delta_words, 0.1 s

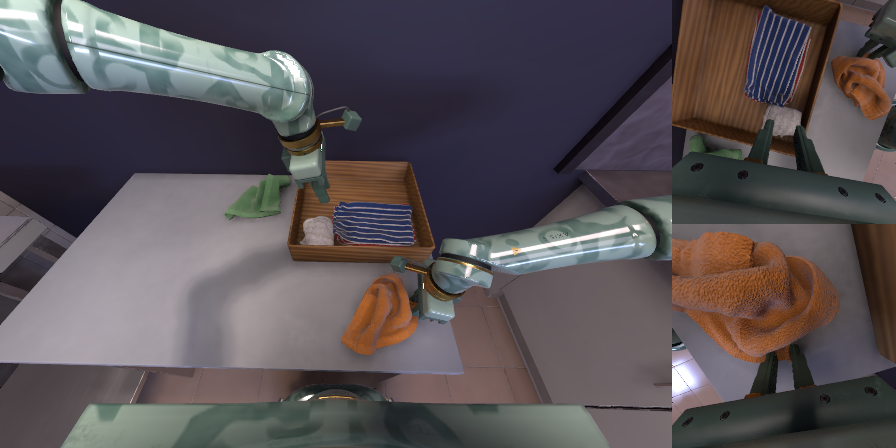R 184 523 169, -9 100 0, 19 2 98, 19. L -25 330 347, 22 97 8, 1 8 -100, 28. Base. Head 0 52. Camera 1338, 0 79 62, 100 0 0

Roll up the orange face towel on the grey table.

R right 1 down 2 away 1 tipaway 0 close 7 L right 0 B500500500 E501500
